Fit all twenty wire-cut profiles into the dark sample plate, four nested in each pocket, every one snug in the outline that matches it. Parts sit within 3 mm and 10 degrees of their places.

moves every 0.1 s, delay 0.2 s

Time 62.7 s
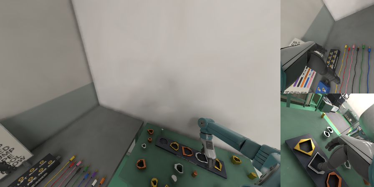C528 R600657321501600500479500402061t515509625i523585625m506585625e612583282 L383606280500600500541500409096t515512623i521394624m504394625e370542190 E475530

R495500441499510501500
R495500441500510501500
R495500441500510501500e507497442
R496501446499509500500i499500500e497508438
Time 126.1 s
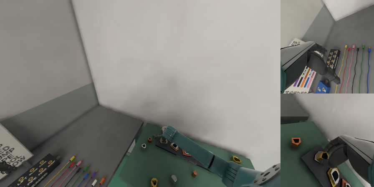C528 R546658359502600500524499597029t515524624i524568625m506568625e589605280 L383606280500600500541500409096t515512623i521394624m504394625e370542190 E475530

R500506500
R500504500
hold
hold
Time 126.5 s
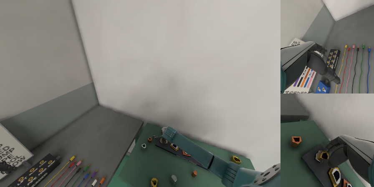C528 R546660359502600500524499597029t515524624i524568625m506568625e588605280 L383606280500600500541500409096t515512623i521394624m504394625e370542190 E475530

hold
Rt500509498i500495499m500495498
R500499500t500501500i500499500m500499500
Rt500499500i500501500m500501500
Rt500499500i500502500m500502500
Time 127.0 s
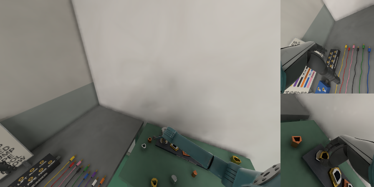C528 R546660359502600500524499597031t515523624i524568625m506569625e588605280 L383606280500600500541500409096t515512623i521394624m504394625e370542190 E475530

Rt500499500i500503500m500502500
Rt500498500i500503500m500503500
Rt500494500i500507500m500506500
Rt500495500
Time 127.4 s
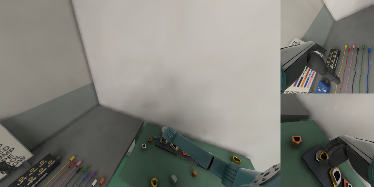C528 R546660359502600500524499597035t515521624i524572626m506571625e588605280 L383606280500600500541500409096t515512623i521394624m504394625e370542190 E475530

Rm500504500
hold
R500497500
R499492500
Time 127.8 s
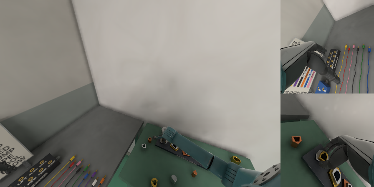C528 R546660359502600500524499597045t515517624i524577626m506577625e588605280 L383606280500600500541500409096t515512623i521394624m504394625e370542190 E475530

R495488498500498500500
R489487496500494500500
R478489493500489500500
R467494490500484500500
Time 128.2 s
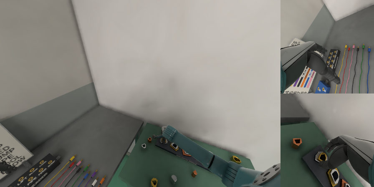C528 R545656358502600500522499598046t515517624i524577626m506577625e589605280 L383606280500600500541500409096t515512623i521394624m504394625e370542190 E475530

R458498487499480501500
R452499485499477501500
R453500485500477501500e491500510
R458500487500479501500e491499510
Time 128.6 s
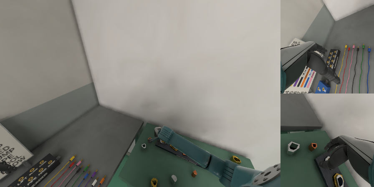C528 R527654353502600500493500600046t515517624i524577626m506577625e586605283 L383606280500600500541500409096t515512623i521394624m504394625e370542190 E475530

R468500490499483501500
R477500493499488501500
R485500496500493501500
R492500497500496501500
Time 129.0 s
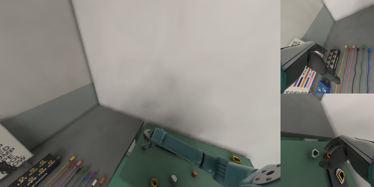C528 R513654349501600500468500595046t515517624i524577626m506577625e582605286 L383606280500600500541500409096t515512623i521394624m504394625e370542190 E475530

R496500498
R499500500500499500500
hold
hold
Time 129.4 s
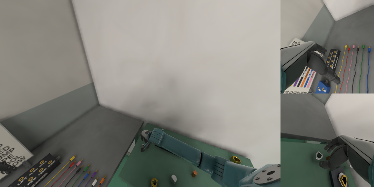C528 R510654348500600500464500593046t515517624i524577626m506577625e581606287 L383606280500600500541500409096t515512623i521394624m504394625e370542190 E475530

R500500500
R499501500t500504500i500497500m500497500
R496507498t500506500i500495500m500495500
R493513497500501500500i500495500m500495500
R494517497t500505500i500494500m500495500
R497515499t500504500i500494500m500495500
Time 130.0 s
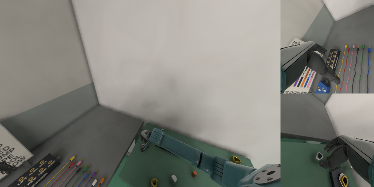C528 R510655348500600500464500593040t515520624i524575626m506575625e581606286 L383606280500600500541500409096t515512623i521394624m504394625e370542190 E475530

R500510499t500504500i500494500m500495500
Rt500504500i500494500m500495500
Rt500499500i500499500m500495500
Rt500507499i499496499m500497499
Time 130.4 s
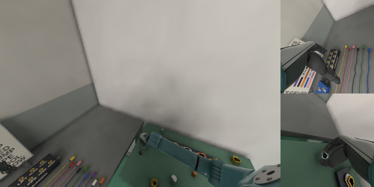C528 R508661348500600500465500594029t515525624i524568626m506568625e578608285 L383606280500600500541500409096t515512623i521394624m504394625e370542190 E475530

R500501500t501516496i499493498m500495498
Rt502523493i498490497m500492496
hold
Rt502522494i499488497m500490497
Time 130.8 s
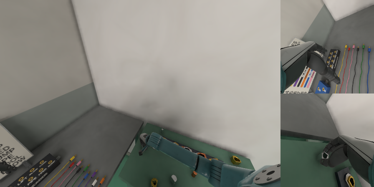C528 R508661347500600500465500594025t515526624i524566626m506566625e578608285 L383606280500600500541500409096t515512623i521394624m504394625e370542190 E475530

Rt502521494
hold
hold
R501495500
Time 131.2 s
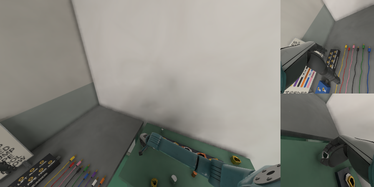C528 R508661348500600500465500594024t515526624i525566626m507566625e578608285 L383606280500600500541500409096t515512623i521394624m504394625e370542190 E475530

R503489499
R512481498500501500500
R523476495500502500500
R539478491500503500500
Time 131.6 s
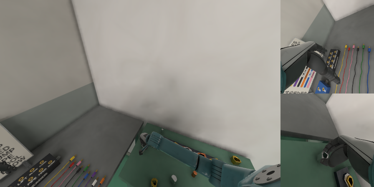C528 R509658347500600500465500594024t515526624i525566626m507566626e581607285 L383606280500600500541500409096t515512623i521394624m504394625e370542190 E475530

R551484487500504500500
R559491486500505500500
R560496486500506500500e551466481
R561499486500506500500
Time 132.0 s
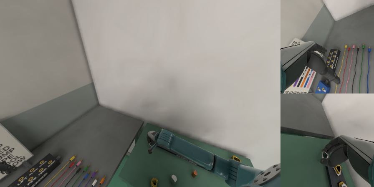C528 R527650343500600501470499595024t515526624i525566626m507566626e599599279 L383606280500600500541500409096t515512623i521394624m504394625e370542190 E475530

R561500485500505500500
R561500485500505499500
R559500486499505499500
R558500486499505499500e522468468
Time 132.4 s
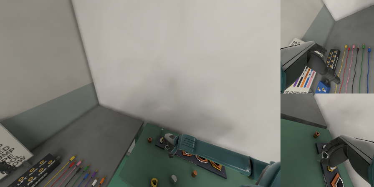C528 R552650336500600501478499598024t515526624i525566626m507566626e618580270 L383606280500600500541500409096t515512623i521394624m504394625e370542190 E475530

R560501485500505499500e516478457
R563501484500506499500t503521494m499490496e509488449
R563500485500506499500e503493449
R563500486500506499500e498497452
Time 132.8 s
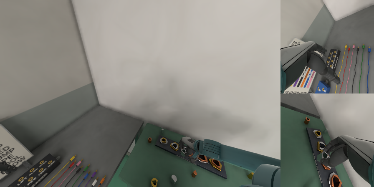C528 R574650331500600501484499599024t515527624i525566626m507566626e624570259 L383606280500600500541500409096t515512623i521394624m504394625e370542189 E475530

R562500486500506499500e496497460
R556500487500505499500e495498469
R548500489501504499500e494501476
R536500491501503500500e495502483
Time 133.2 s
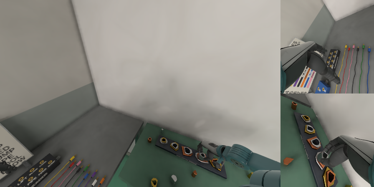C528 R603649323500600501493499600024t516526624i525566626m507566625e624567237 L383606280500600500541500409096t515512623i521394624m504394625e370542190 E475530

R525500493500502500500e496504490
R515500496e496505492
R508500499500501499500e497505496
Re498503498
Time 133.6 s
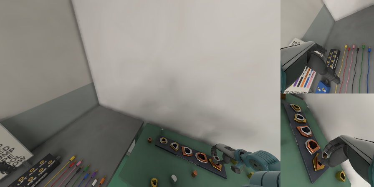C528 R617649320500600501497499600024t516526624i525566626m507566625e622568231 L383606280500600500541500409096t515512623i521394624m504394625e370542190 E475530

R501500500
hold
hold
hold
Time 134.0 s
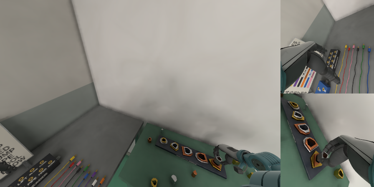C528 R618650319501600501498499600024t516526624i525566626m507566625e621569231 L383606280500600500541500409096t515512623i521394624m504394625e370542190 E475530

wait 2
R500503500
R501506500501501500500e495511498
R501507501e493515497
R500505501e495511498
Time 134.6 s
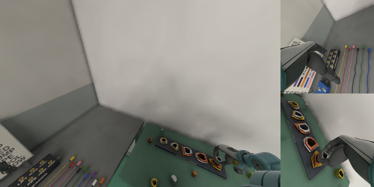C528 R618651320501600501498499600024t516526624i525566626m507566625e621569231 L383606280500600500541500409096t515512623i521394624m504394625e370542190 E475530

R500503500500499500500e497506499
R500502499e497505498
R500501499500501500500e494509496
R500501499500503500500e492512494
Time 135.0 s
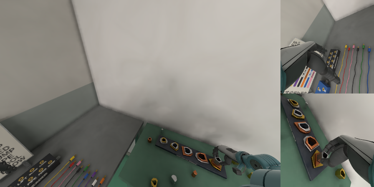C528 R618653320501600502498498600024t516526624i525566626m507566625e619574230 L383606280500600500541500409096t515512623i521394624m504394625e370542190 E475530

R500500500500501500500e493510496
R501501500500499500500t504521494e497505499
R501501501500498500500e498504501
R500501501500498500500e498504500
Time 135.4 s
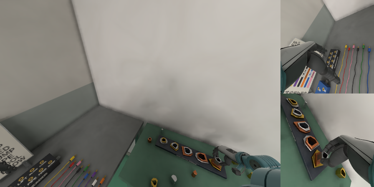C528 R619653320501600502499498600024t516526624i525566626m507566625e617578228 L383606280500600500541500409096t515512623i521394624m504394625e370542190 E475530

Re495507498
R499501500500501500500
hold
R500500499
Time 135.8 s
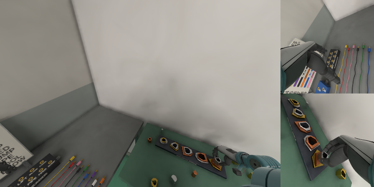C528 R618654320500600502497498600024t517526624i525566626m507566625e615580228 L383606280500600500541500409096t515512623i521394624m504394625e370542190 E475530

hold
hold
Rt501522494
hold
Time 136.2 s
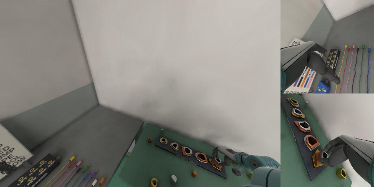C528 R618654320501600502498498600024t517526624i525566626m507566625e614581228 L383606280500600500541500409096t515512623i521394624m504394625e370542190 E475530

hold
hold
hold
R500503499e496506499
R500507499e493511499
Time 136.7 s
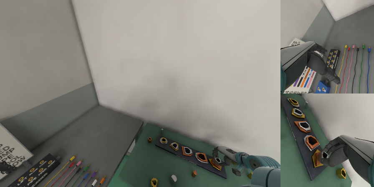C528 R618654320501600502498498600024t516526625i525566626m507566625e614581228 L383606280500600500541500409096t515512623i521394624m504394625e370542190 E475530

R500509500e492512500
R500508500e493510501
R500506500
R500504500
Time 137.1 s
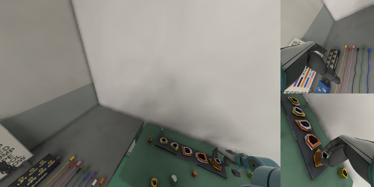C528 R618657319500600502498498600024t516526625i525566626m507566625e612585228 L383606280500600500541500409096t515512623i521394624m504394625e370542190 E475530

R500502500
hold
hold
Rt501511497i499494498m499495498
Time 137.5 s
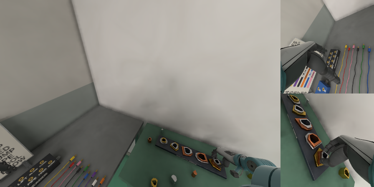C528 R619658320501600502498498600024t516526625i525566626m507566625e611586228 L383606280500600500541500409096t515512623i521394624m504394625e370542190 E475530

Rt499500500i500499500m500499500
R500499500t500499500i500501500m500501500
Rt500499500i500502500m500502500
Rt500499500i500502500m500502500
Rt500498500i500503500m500502500
Rt500493500i500508500m500507500
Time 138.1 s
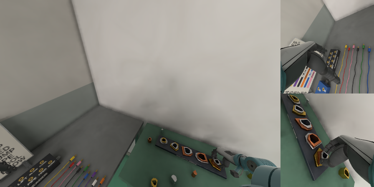C528 R619658320501600502498498600029t516524625i525568626m507568626e611586228 L383606280500600500541500409096t515512623i521394624m504394625e370542190 E475530

Rt500495500i499507500
Ri499504500
Rt499499500
R500498500
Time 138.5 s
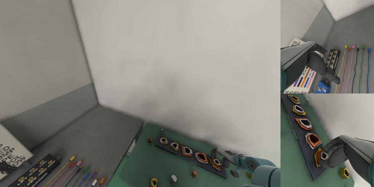C528 R619658320501600502498498600041t516519625i524575626m507574626e611586228 L383606280500600500541500409096t515512623i521394624m504394625e370542190 E475530

R500493500
R500489500
R500488500
R500491500
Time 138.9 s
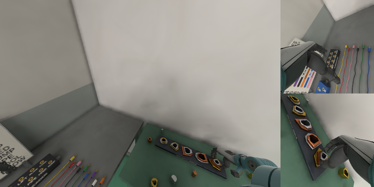C528 R618656319501600502498498600042t515518625i524575626m507575626e612585227 L383606280500600500541500409096t515512623i521394624m504394625e370542190 E475530

hold
R500499500
hold
hold
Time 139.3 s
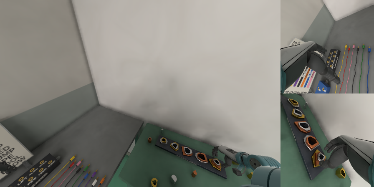C528 R619653319501600502498498600042t515518625i524575626m507575626e612584227 L383606280500600500541500409096t515512623i521394624m504394625e370542190 E475530

Ri500501500m500499499
Rt500493501i498509501m499490495
Rt500482501i496520501m498477480
Rt500474499i495525499m499472461
Rt500477497i494520496m501481457
Ri495511497m501493473
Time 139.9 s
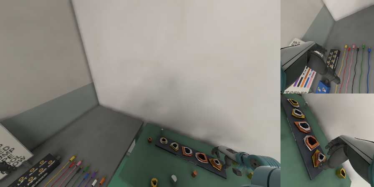C528 R618653319501600502498498600052t515507626i521590627m505557612e612584227 L383606280500600500541500409096t515512623i521394624m504394625e370542190 E475530

hold
Rm500499496
hold
Rm500500498
hold
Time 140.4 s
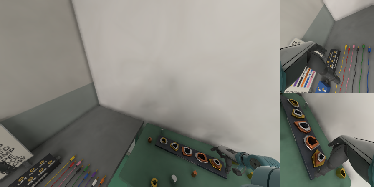C528 R618653319501600502498498600071t515488623i516606624m506544575e612584227 L383606280500600500541500409096t515512623i521394624m504394625e370542190 E475530

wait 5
R505500501t500509502i499491502e499503501
R512499502500501500500t500515502i499485502e498505503
R524500503499502500500t500515501i500484501e500504506
R535500504499503500500t500511500i500489500e505499511
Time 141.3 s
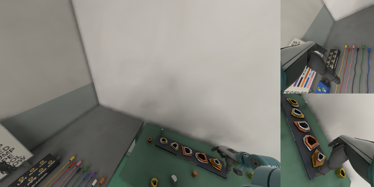C528 R621653320500600502499498600060t515496625i515597626m506544574e612585227 L383606280500600500541500409096t515512623i521394624m504394625e370542190 E475530

R546500507499504500500t500509500i500490500
R554500508499504500500t500504500i500496500
R553501507500504500500t500504500i500496500
R547501507500504500500i500498500
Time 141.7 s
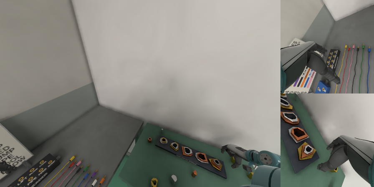C528 R639653322500600500504500600040t515509625i515583626m506544574e615583234 L383606280500600500541500409096t515512623i521394624m504394625e370542190 E475530

R535501505t500502500i500498500
R524501503499502499500t500503500
R514502501t500504500i500495500
R507502501t500500499i500499500
